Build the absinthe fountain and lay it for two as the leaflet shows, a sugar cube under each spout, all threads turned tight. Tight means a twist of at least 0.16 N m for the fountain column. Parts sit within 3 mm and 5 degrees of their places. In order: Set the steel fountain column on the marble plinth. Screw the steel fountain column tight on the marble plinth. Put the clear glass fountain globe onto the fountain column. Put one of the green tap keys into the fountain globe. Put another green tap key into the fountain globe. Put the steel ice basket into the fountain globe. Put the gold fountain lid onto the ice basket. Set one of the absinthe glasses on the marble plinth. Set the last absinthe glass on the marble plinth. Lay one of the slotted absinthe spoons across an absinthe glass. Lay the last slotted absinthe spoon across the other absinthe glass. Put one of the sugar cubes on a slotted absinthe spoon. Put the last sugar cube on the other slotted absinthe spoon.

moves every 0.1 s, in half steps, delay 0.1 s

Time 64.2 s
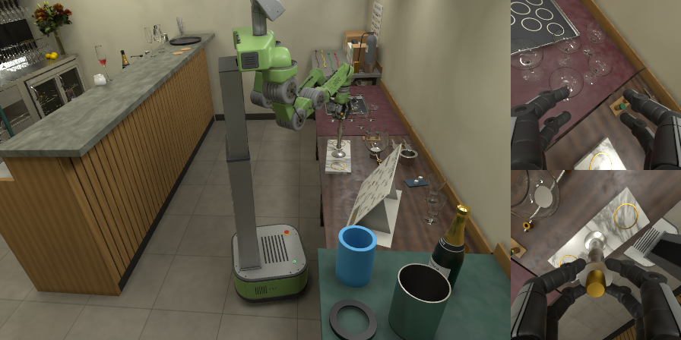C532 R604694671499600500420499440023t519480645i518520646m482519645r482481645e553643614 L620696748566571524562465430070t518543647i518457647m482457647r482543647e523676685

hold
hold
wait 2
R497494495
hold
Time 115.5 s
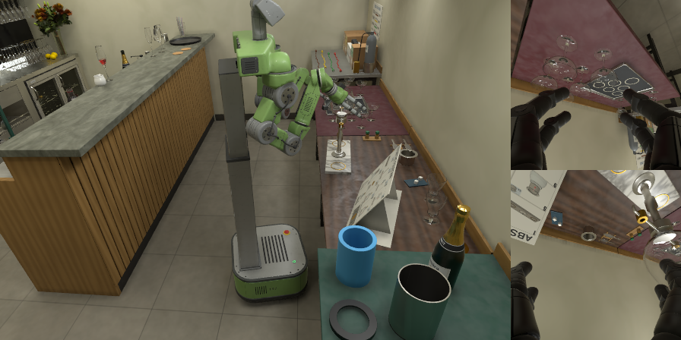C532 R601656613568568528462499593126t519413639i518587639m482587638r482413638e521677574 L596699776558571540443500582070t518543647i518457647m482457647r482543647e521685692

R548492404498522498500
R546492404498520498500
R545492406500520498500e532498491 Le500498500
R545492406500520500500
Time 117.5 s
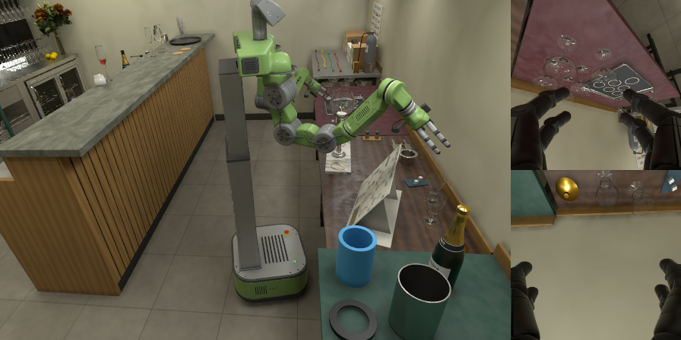C532 R650650511570571490515499599126t519413639i518587639m482587638r482413638e558659544 L596698776558571540443500582070t518543647i518457647m482457647r482543647e520685692

R513496472500504500500
R503498492498502500500
hold
hold
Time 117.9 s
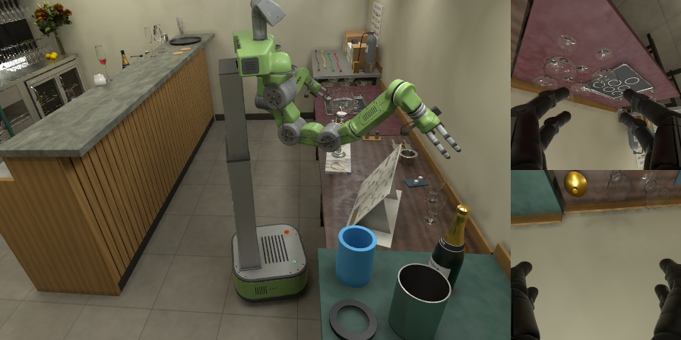C532 R654649504569571488518499598126t519413639i518587639m482587638r482413638e561656541 L596698776558570540443500582070t518543647i518457647m482457647r482543647e520685692

hold
hold
R500500502
hold
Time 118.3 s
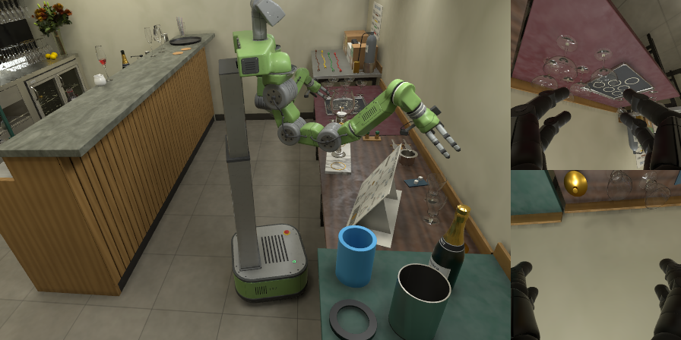C532 R654649504569571488518500598126t519413639i518587639m482587638r482413638e561657541 L596698776558571540443500582070t518543647i518457647m482457647r482543647e520685692

R498500502
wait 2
R498498500
B500502500
B501507498
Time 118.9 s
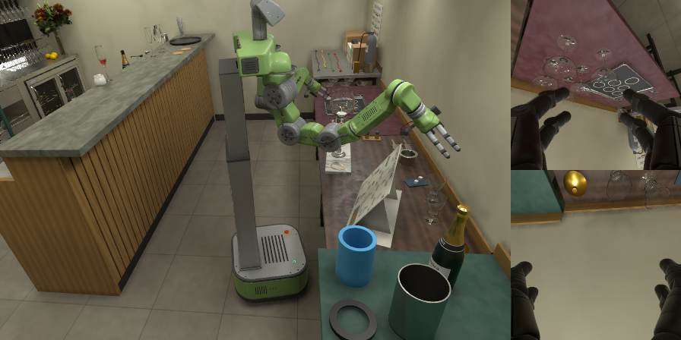C532 R654649504570571488518500598126t519413639i518587639m482587638r482413638e561657541 L596698776558571540443500582070t518543647i518457647m482457647r482543647e520685692

B501514496
B502523494
B502531493
B503537491
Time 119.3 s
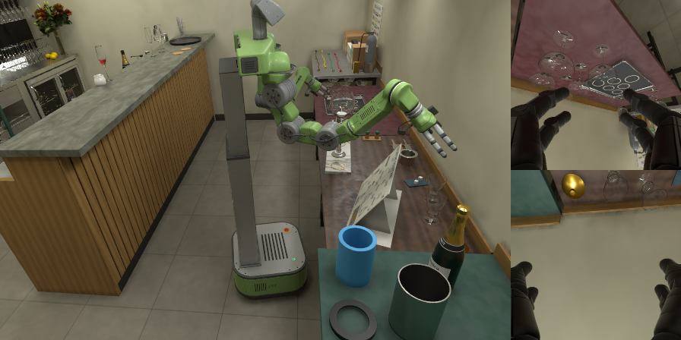C532 R652650508569571487519499598126t519413639i518587639m482587638r482413638e560657546 L598698781559570540444500583070t518543647i518457647m482457647r482543647e521685697

B504543489
B504549488
B504555487
B505558486
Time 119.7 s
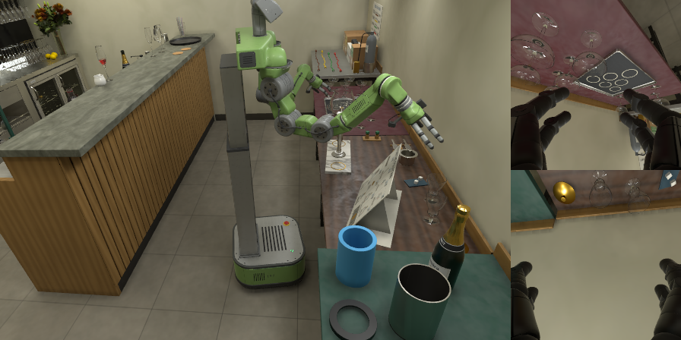C532 R649650523569571485522500597126t519413639i518587639m482587638r482413638e558657562 L604698797560570538447500585070t518543647i518457647m482457647r482543647e524685714

B506561484
B506564484
B506566484
B506567484
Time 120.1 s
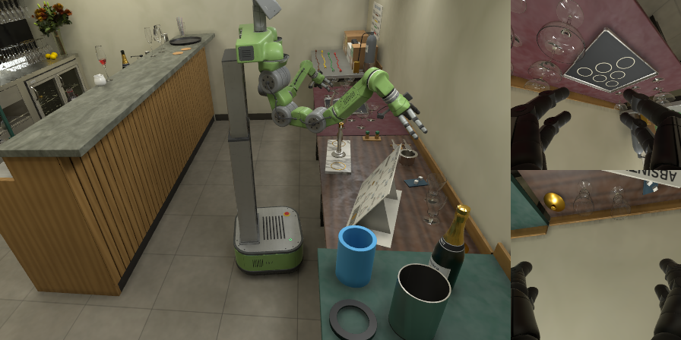C532 R645649543568571481527500596126t519413639i518587639m482587638r482413638e556657585 L612698819562570535451500587070t518543647i518457647m482457647r482543647e528685739

B506567483
B505565484
B505562484
B505559485
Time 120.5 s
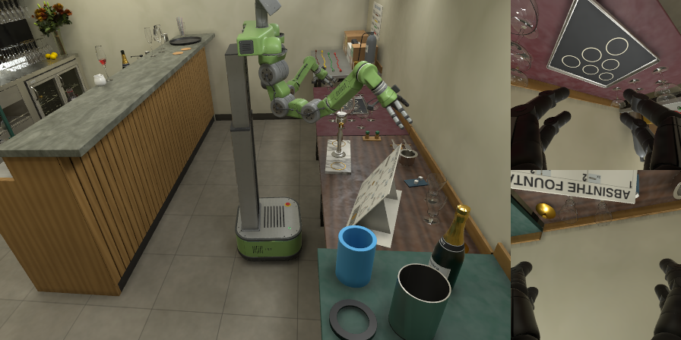C532 R641649565567571478531500595126t519413639i518587639m482587638r482413638e555657611 L623699841563571531455500590070t518543647i518457647m482457647r482543647e535685766

B505556486
B505552487
B504546489
B503539490
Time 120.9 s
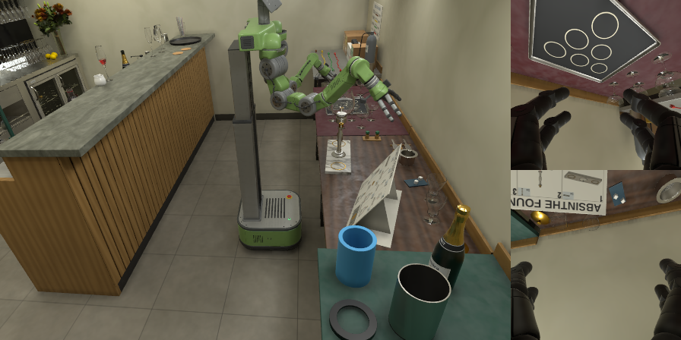C532 R639649582566571475535500594126t519413639i518587639m482587638r482413638e555657633 L632699859565571529459500591070t518543647i518457647m482457647r482543647e541685788

B503533492
B502526493
B501518496
B501510498
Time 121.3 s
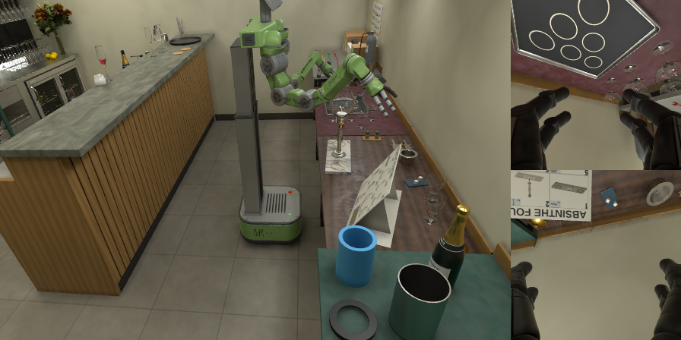C532 R638649592565571473538500593126t519413639i518587639m482587638r482413638e555657646 L638699869565571527461500592070t518543647i518457647m482457647r482543647e546685801

hold
hold
hold
hold
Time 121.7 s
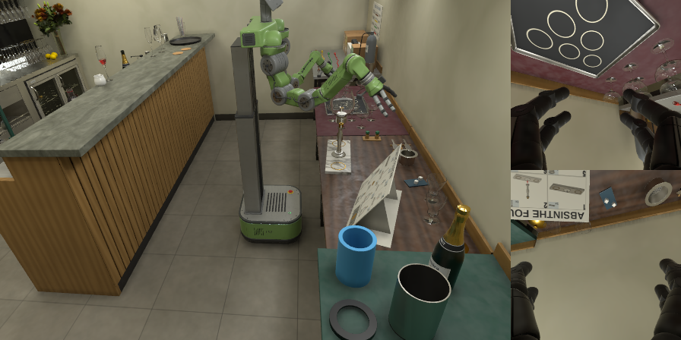C532 R638649593565571473538500593126t519413639i518587639m482587638r482413638e555657648 L638698870565571527461500592070t518543647i518457647m482457647r482543647e546685804

hold
hold
L503502476500504498500t500496500i500504500m500504500r500496500
L505504446500510498500t500490500i500510500m500510500r500490500
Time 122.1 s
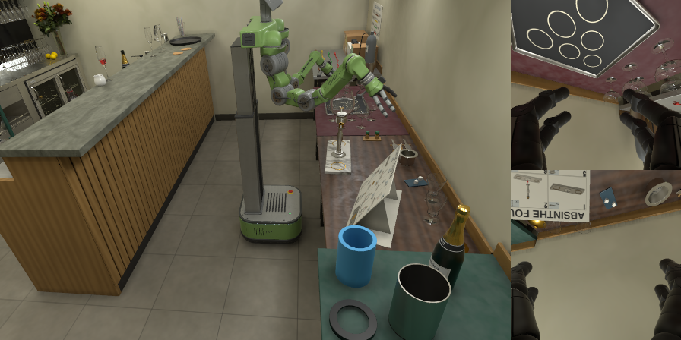C532 R638649593565571473538500593126t519413639i518587639m482587638r482413638e555657648 L638698870566570527462500592070t518543647i518457647m482457647r482543647e546685804

L508506423502514498500t500488500i500512500m500512500r500488500
L510504411502516496500t500499500i500502500m500502500r500498500
L511504403500516496500t500490498i500515497m500515497r500485497
L511506399500516498500t500497500i500503500m500503500r500497500
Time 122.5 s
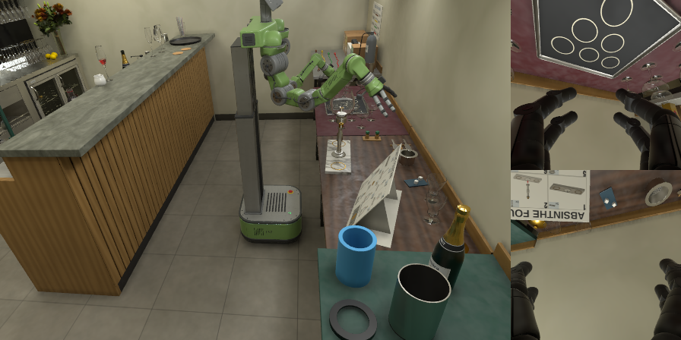C532 R638649593565571473538500593126t519413639i518587639m482587638r482413638e555657648 L641700853570569521471500596052t518534647i518466647m482466647r482534647e542687797

L509506399500516498500t500492499i500511498m500511498r500489498
L507504402500516498500t500481494i500526491m500526491r500474491
L507502400498516498500t500500501i500498501m500498501r500502501
L507502400498514500500t500506502
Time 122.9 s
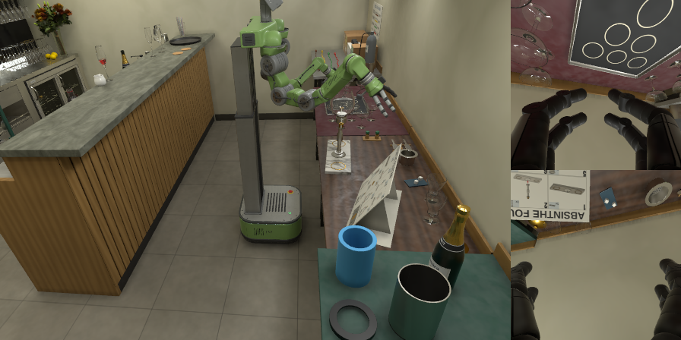C532 R638649593565571473538500593126t519413639i518587639m482587638r482413638e555657648 L643701831572568514482499598016t518518643i518486642m482486642r482514642e536689789

L505500400498512500500t500511503
L503498400498512500500i500493501m500493501r500507501
L501496398498510502500
L501494400498510502500
